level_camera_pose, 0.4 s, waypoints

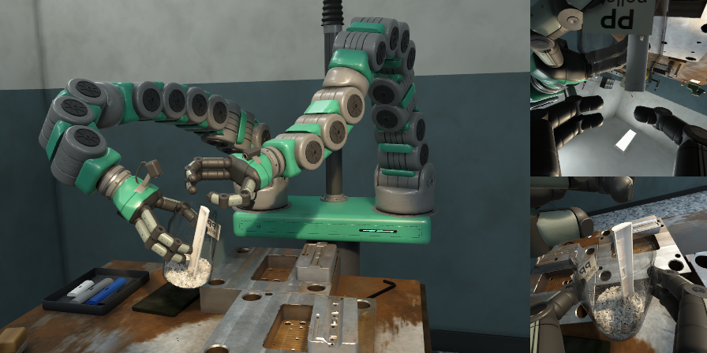R -134 254 830, 79 60 -12, -26 16 -95, 78, tips 0 -51 146, 12 44 147, -12 45 147. L -115 169 810, -72 17 -67, 68 31 -66, 35, tips 0 26 130, 12 -25 130, -12 -25 130. Camera 433, -1 18 98, 100 3 0
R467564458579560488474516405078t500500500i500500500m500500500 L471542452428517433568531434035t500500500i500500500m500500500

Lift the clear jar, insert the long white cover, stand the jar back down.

R458565456576557470457510411064t500518499i500485499m500485499 L480529455432539438574530439035t500501500
